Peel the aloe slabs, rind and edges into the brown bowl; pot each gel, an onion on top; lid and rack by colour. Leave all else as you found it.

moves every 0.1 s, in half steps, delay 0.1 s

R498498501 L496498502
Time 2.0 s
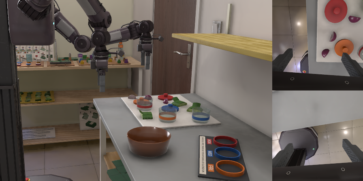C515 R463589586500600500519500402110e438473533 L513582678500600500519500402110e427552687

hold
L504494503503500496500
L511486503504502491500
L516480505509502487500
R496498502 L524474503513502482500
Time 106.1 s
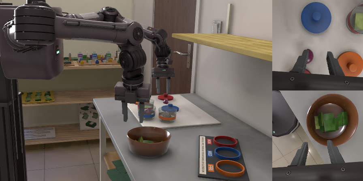C515 R499595499503598518598500482042e438515443 L538610645503596471402498482041e463516671

L506504521
hold
hold
L497500499
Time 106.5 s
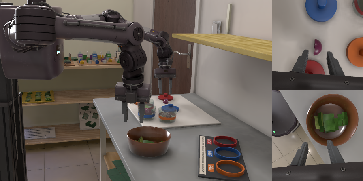C515 R499595499503598518598500482042e438515443 L540612651504595469401500490041e465519670

L497502499500500500500
L497510495
L497520490
L498534487501502502500
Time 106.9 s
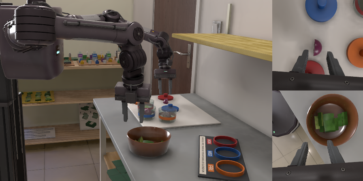C515 R499595499503598518598500482042e438515443 L540613651504595469401500490041e465519670

L499540485
L498534487
L498522492499500498481
L498510496
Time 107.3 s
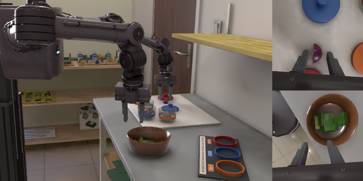C515 R499595499503598518598500482042e438515443 L541621648502595469400500491041e467524668

L495502498500500500500
L497498499
hold
hold
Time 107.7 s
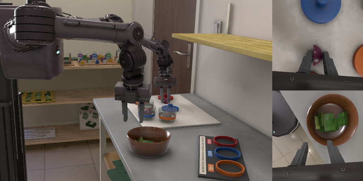C515 R499595499503598518598500482042e438515443 L541622648503595469400500491024e467525667

hold
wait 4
L496498497
hold
hold
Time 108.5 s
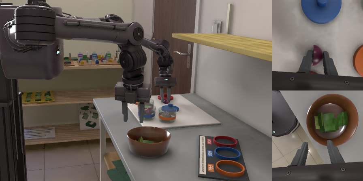C515 R499595499503598518598500482042e438515443 L541622647503595469400500491024e467525667

hold
L496484500
L493468495
L480450474500506500500
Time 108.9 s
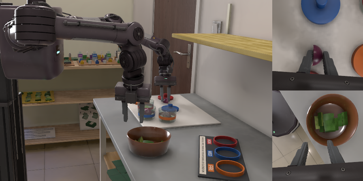C515 R499595499503598518598500482042e438515443 L540619647503595469400500491024e466523669

L463440454502512499500
L448440432503518501500
L438450417503522501500e487466509
L432464411504526500500e491472505
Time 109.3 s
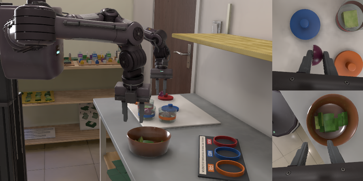C515 R499595499503598519598500482042e438515443 L530607633499596471400500503024e461515673

L429478410504526500500e497484499
L432492416503524501500e504490494
L441500424503522501500
L457506446500516500500
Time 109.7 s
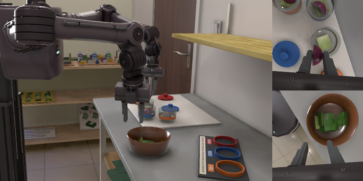C515 R499595499503598519598500482042e438515443 L517604616495596474402500520024e461512674

L473508469500510500500
L485506488
hold
hold
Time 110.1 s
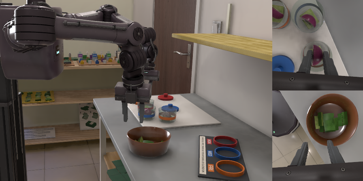C515 R499595499503598519598500482042e438515443 L512606610493597475403500526024e462512672

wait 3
L499500503
hold
hold
L498498501
hold
L498500501
L498514501
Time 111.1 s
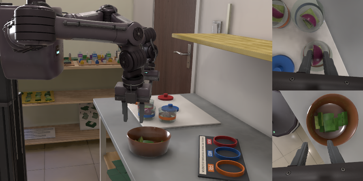C515 R499595499503598519598500482042e438515443 L512606610493597475403500526024e462513672

L500528500
L500536500
L497536499
L496528500
